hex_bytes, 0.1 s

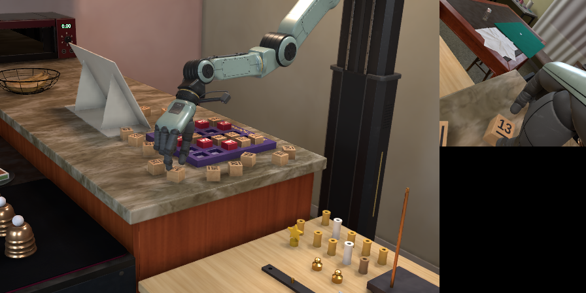R -99 532 1370, -5 100 -8, -48 -9 -87, 26, tips 19 25 149, 19 88 150, 8 52 89, -13 49 79. Base. Camera 585, 1 33 94, 100 -4 0

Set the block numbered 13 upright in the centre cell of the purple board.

7FE801817800800800D4D800800800800800800800800800800800800800800800
